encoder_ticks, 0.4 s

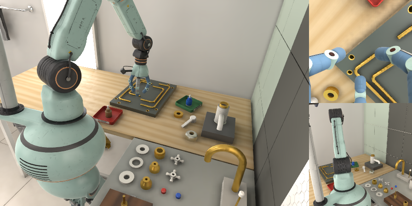R joints 28 22 123 2 37 -42, 316 -181 136, -12 3 -99, 97 22 -11, 48, tips 0 -32 146, 27 16 147, -28 16 146. Torso joints 301. Base. Camera -609 -526 696, 81 22 -54, 29 -96 4
2366,2295,3447,2070,2470,1570,48,0,-32,146,27,16,147,-28,16,146,301,0,0,2048

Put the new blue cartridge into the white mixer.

2432,2390,3272,2078,2522,1500,48,0,-33,146,27,15,147,-28,16,146,301,0,0,2048
